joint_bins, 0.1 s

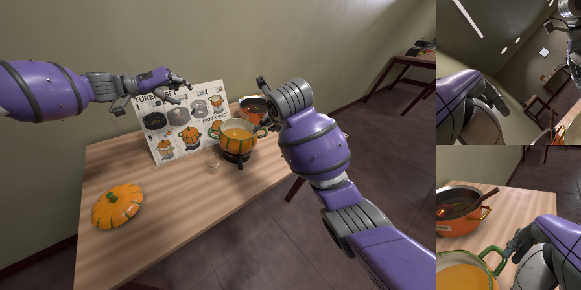R joints 73 15 -29 105 6 -108 93, 612 -117 200, 36 38 -85, 57 -81 -12, 51, tips 15 13 125, 24 79 125, 6 80 125, -10 40 66. L joints 131 55 -117 80 20 37 61, 641 167 300, 50 -56 -66, -18 68 -71, 32, tips 15 -14 124, 15 -79 126, 6 -44 74, -10 -41 66. Torso joints 420. Base. Head 5 43. Camera 173 7 507, 73 7 -68, 9 -100 0

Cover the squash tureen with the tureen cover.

121 128 130 140 137 137 121 124 128 128 128 128 128 128 128 128 128 128 128 128 131 130 129 126 128 128 131 85 128 128 128 128 128 128 128 128 128 128 128 128 128 128 128 128 128 128
